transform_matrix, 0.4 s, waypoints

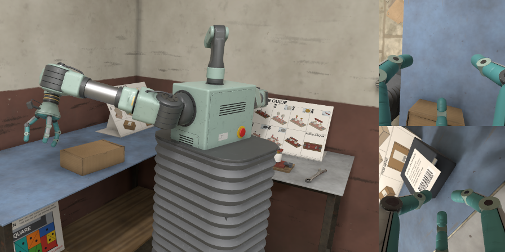R 624 -564 84, 72 22 -66, -63 -19 -76, 36, tips 0 -26 146, 22 12 146, -23 13 147. L 504 435 161, -25 38 -89, 71 70 10, 99, tips 0 58 147, 50 -29 147, -50 -29 147. Base. Camera -792 977 590, 67 -70 -25, -71 -70 6
right matrix: 0.289 -0.627 0.723 0.624 -0.957 -0.191 0.218 -0.564 0.001 -0.755 -0.656 0.084; gripper: 0.036; thumb: 0.000 -0.026 0.146; index: 0.022 0.012 0.146; middle: -0.023 0.013 0.147
left matrix: -0.659 0.708 -0.254 0.504 0.604 0.700 0.382 0.435 0.448 0.099 -0.888 0.161; gripper: 0.099; thumb: 0.000 0.058 0.147; index: 0.050 -0.029 0.147; middle: -0.050 -0.029 0.147
base: 0.000 0.000 0.000

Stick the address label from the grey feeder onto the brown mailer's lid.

right matrix: 0.290 -0.627 0.723 0.670 -0.957 -0.191 0.218 -0.546 0.001 -0.755 -0.655 0.080; index: 0.022 0.013 0.146; middle: -0.023 0.013 0.146
left matrix: -0.660 0.708 -0.254 0.504 0.604 0.700 0.382 0.435 0.448 0.099 -0.889 0.161; gripper: 0.100
